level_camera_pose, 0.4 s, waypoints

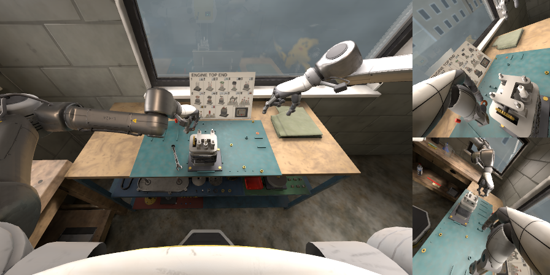R 293 372 445, 0 100 0, -99 0 17, 55, tips 11 2 134, 16 99 135, 7 47 80, -11 43 71. L -64 453 431, 1 100 3, -58 3 -82, 1, tips 17 -37 122, 19 -63 124, 7 -47 74, -11 -44 66. Base. Head 0 50. Camera 670, 0 77 64, 100 0 0
R573593361500600500401500517055t500500500i500500500m500500500r500500500 L484613358501600503442503418001t500500500i500500500m500500500r500500500 B500500500 E500500

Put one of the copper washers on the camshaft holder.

L493611356503600503429504430000t500498499i500502499
